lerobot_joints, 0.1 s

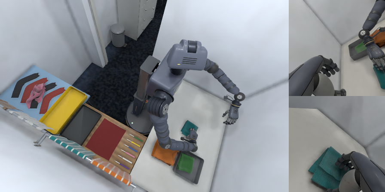R joints 33 21 -55 54 97 -56 -93, 485 -75 820, -1 19 -98, -3 98 19, 64, tips 15 7 125, 21 86 125, 4 86 125, -13 86 122, -28 89 109. L joints 54 35 -55 72 100 -56 -55, 621 118 1078, 9 -26 -96, -31 91 -27, 48, tips 15 -16 124, 21 -79 125, 4 -78 125, -13 -79 121, -28 -81 109. Torso joints 889. Base. Camera 48 -497 2085, -10 38 -92, 85 51 12
{"right_j1.pos": 33.0, "right_j2.pos": 20.7, "right_j3.pos": -55.0, "right_j4.pos": 53.7, "right_j5.pos": 97.1, "right_j6.pos": -56.0, "right_j7.pos": -93.2, "right_grip.pos": 67, "right_thumb_x.pos": 14.9, "right_thumb_y.pos": 7.1, "right_thumb_z.pos": 124.6, "right_index_x.pos": 21.2, "right_index_y.pos": 86.4, "right_index_z.pos": 125.1, "right_middle_x.pos": 4.2, "right_middle_y.pos": 86.2, "right_middle_z.pos": 124.9, "right_ring_x.pos": -12.5, "right_ring_y.pos": 86.5, "right_ring_z.pos": 121.5, "right_little_x.pos": -27.6, "right_little_y.pos": 88.8, "right_little_z.pos": 109.2, "left_j1.pos": 54.3, "left_j2.pos": 34.6, "left_j3.pos": -54.9, "left_j4.pos": 72.3, "left_j5.pos": 100.1, "left_j6.pos": -56.3, "left_j7.pos": -55.4, "left_grip.pos": 50, "left_thumb_x.pos": 15.0, "left_thumb_y.pos": -15.5, "left_thumb_z.pos": 124.3, "left_index_x.pos": 21.0, "left_index_y.pos": -78.5, "left_index_z.pos": 125.2, "left_middle_x.pos": 3.8, "left_middle_y.pos": -78.4, "left_middle_z.pos": 124.9, "left_ring_x.pos": -12.6, "left_ring_y.pos": -78.6, "left_ring_z.pos": 121.5, "left_little_x.pos": -27.5, "left_little_y.pos": -80.9, "left_little_z.pos": 109.4, "t1.pos": 888.9, "forward.pos": 0.0, "left.pos": 0.0, "turn_left.pos": 0.0}

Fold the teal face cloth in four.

{"right_j1.pos": 32.8, "right_j2.pos": 18.8, "right_j3.pos": -54.0, "right_j4.pos": 49.2, "right_j5.pos": 98.3, "right_j6.pos": -56.6, "right_j7.pos": -97.3, "right_grip.pos": 67, "right_thumb_x.pos": 15.0, "right_thumb_y.pos": 6.8, "right_thumb_z.pos": 124.5, "right_index_x.pos": 21.2, "right_index_y.pos": 86.6, "right_index_z.pos": 125.1, "right_middle_x.pos": 4.2, "right_middle_y.pos": 86.4, "right_middle_z.pos": 124.9, "right_ring_x.pos": -12.5, "right_ring_y.pos": 86.7, "right_ring_z.pos": 121.5, "right_little_x.pos": -27.7, "right_little_y.pos": 88.8, "right_little_z.pos": 109.3, "left_j1.pos": 54.3, "left_j2.pos": 34.6, "left_j3.pos": -54.9, "left_j4.pos": 72.4, "left_j5.pos": 100.1, "left_j6.pos": -56.3, "left_j7.pos": -55.4, "left_grip.pos": 50, "left_thumb_x.pos": 15.1, "left_thumb_y.pos": -15.6, "left_thumb_z.pos": 124.3, "left_index_x.pos": 21.3, "left_index_y.pos": -79.1, "left_index_z.pos": 125.4, "left_middle_x.pos": 4.5, "left_middle_y.pos": -79.2, "left_middle_z.pos": 125.6, "left_ring_x.pos": -12.6, "left_ring_y.pos": -78.7, "left_ring_z.pos": 121.4, "left_little_x.pos": -27.4, "left_little_y.pos": -80.9, "left_little_z.pos": 109.4, "t1.pos": 888.9, "forward.pos": 0.0, "left.pos": 0.0, "turn_left.pos": 0.0}
